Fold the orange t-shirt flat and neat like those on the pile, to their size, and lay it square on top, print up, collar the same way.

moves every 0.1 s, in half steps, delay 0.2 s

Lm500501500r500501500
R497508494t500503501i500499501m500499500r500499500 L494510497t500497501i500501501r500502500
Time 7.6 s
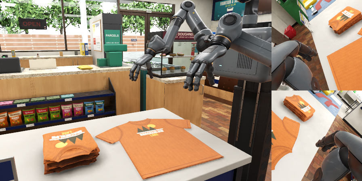C514 R510546518499600500413499450096t517487622i529606624m506607625r482607621e584447581 L557533411500600499586501550096t517513622i529394623m506393625r482393621e645527377

R490520483500502500500t500507502i500496501m500498500r500497500 L485528490500502500500t500493502i500504501m500502500r500504500
R483532474t500502500i500499500r500497500 L474544484500504500500t500498500i500501500
R480540467500504500500t500507502i500496501m500496500r500495500 L468552482500504500500t500492502i500505502m500505500r500504500
R480538467t500501500m500497500r500498500 L470548484500504500500t500499500i500503500m500503500
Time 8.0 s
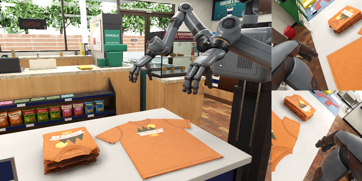C514 R508549515499600500413499451096t517491623i529603624m506606625r482605621e581450583 L555537410500600499587501549096t517509623i529397624m506394625r482396621e645528377

R485530474500504500500m500496500r500498500e454574526 L478540487m500503500
R488524480i500499500e466550510 L481532489500502502500
R486520484500504502500 L483532490i500499500
R483526478500504502500t500502500i500497500m500496500r500496500 L478538485500504500500t500498500i500502500m500504500r500503500
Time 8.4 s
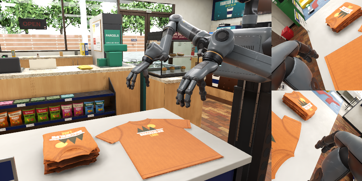C514 R504557509500600500412500453091t517494624i528600625m506602625r483601621e569465589 L549546407500600499588500547090t517506624i528401625m506398625r483399621e646531378

R477544463500504500500t500505501i500498500m500499500 L466558479t500495501i500504501m500501500
R474560450498504500500t500502500i500499500m500499500r500499500 L457574474500506500500t500498500i500502500m500501500r500501500
R473564446498506500500t500503500i500498500r500496500 L451580471500506500500t500496500i500504500m500505500r500504500
R471562448498506500500t500509501i500495501m500496500r500495500 L451580471500506502500t500492501i500505501m500503500r501506500
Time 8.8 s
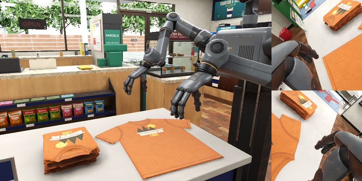C514 R500564503500600501410500456086t517496624i528598625m506599625r483598621e561464580 L543556403500600499589500545085t517504624i528403625m506401625r483402621e645533379

R472560450498506500500t499500500i500499500m500499500r500499500 L455578474502506502500t499500500i500501500m500501500r500501500
R479550461t500503500i500497500m500495500r500496500 L457576474500506502500t500497500i500504500m500504500r500504500
R490524481t500501499m500495500r500495500 L457572474500506502500t500499499i500502499m500505500r500505500
Ri500497499r500495500 L464560481i500503499m500505500r500505500e478506511
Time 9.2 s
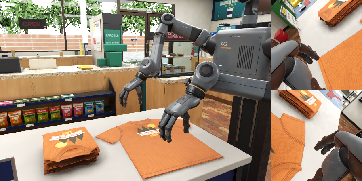C514 R494578491500600500409500460079t517500624i528595625m506597625r483595621e549468562 L532574397500600500591500541078t517500624i528406625m506403625r483405621e642538383

Rt500503500i500497500m500495500r500497500 L483530492t500497500i500503500m500505500r500503500e489502505
Ri500496500m500496500 L496504497500500502500t500494500i500505500m500503500
R500500500t500508500m500498500 Lt500499500i500502500m500501500
Rt500499500i500500499m500499500 Lt500499500m500501500
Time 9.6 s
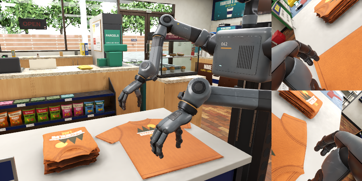C514 R493580490500600500408500460071t517503624i528591625m506591625r484590621e548470559 L526584394500600500592500538070t517497624i527410625m506410625r484410621e638540385

Rt500502500i500499500m500498500 Lt500501500
R500500502t500498500m500499500
R497494508502500502500i500499500
R487486519503498504500
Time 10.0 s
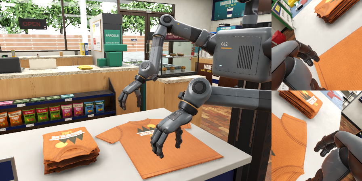C514 R493580490500600500408500460067t517506624i527589625m506588625r484589621e548471559 L526584393500600500592500538067t517495624i527412624m506411625r484411621e638540385

R475478533505496509500
R465470548508492513500t500499500
R460462561510490515500 L500500502
R458456573512490516500
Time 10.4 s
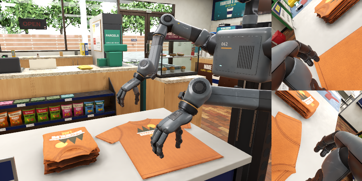C514 R488575497493600504410496457066t517505624i527588624m506588625r484589621e550469563 L526584393500600500592500538067t517495624i527412624m506411625r484411621e638540385

R459454583514488518500
R462456590515486520500e536494561
R470462593518484518500e538502564
R478472588518482517500e539516568
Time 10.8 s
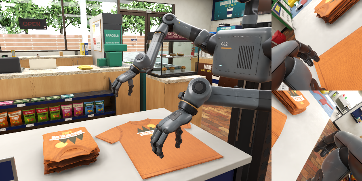C514 R480567512481598511414490449067t517505624i527588624m506588625r484589621e555467573 L526584394500600500592500538067t517495624i527412624m506411625r484411621e638540385

R490488577516478516500e539532570
R500504561516476514500e537548569
R509518541515474512500e532562563
R511534526511478511500e525582556
